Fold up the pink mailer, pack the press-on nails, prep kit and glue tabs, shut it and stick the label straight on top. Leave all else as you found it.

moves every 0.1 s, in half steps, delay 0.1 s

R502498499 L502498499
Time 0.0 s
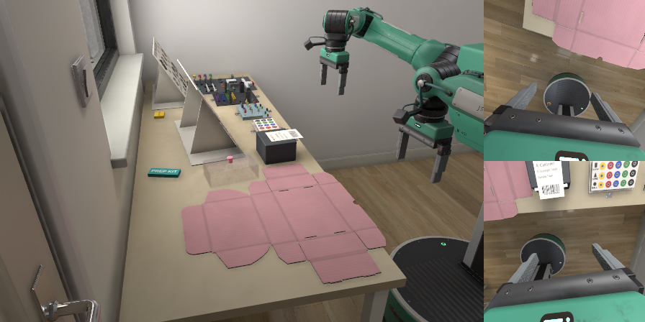C528 R578602560500600500471501596110e621560642 L605614445500600500471500596110e653572366

R502494499 L502494499
R504482498e496482497 L502482499e500486500
R504464498e497464499 L504466498e500468500
R504452498e496454497 L504454498e500456500
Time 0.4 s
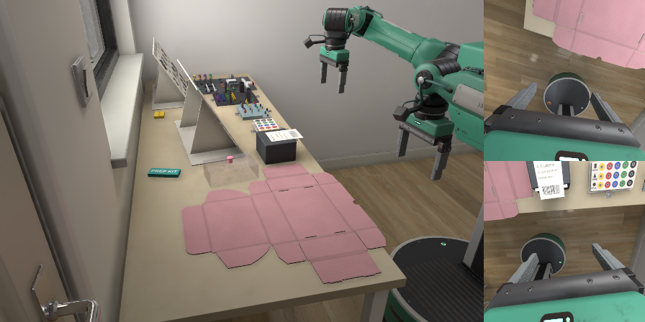C528 R578599560500600499471501596110e621559642 L604611445500600500471500596110e653571366

R503446501e498452496 L504446498e498454501
R502448499e498454496 L502450499e498458501
R502456499e496460497 L503458501e498462501
R502458499e496460497 L502460499e498462501
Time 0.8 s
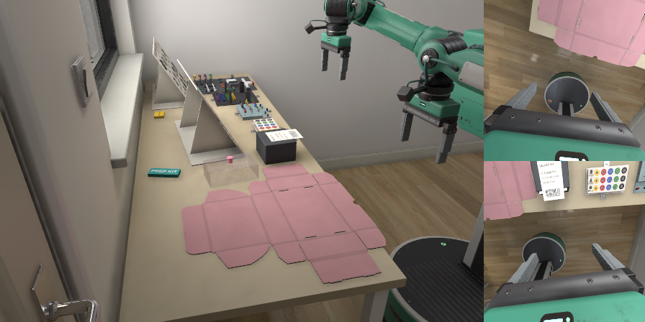C528 R578588560500600499471501596110e621549642 L605600444500600500471500596110e653561366

R502458499e496458497 L502458499e498460501
R504458498e496458497 L504458498e500460500
R504466500e497460499 L504466498e500464500
R504482500e497472499 L502482499e499478498
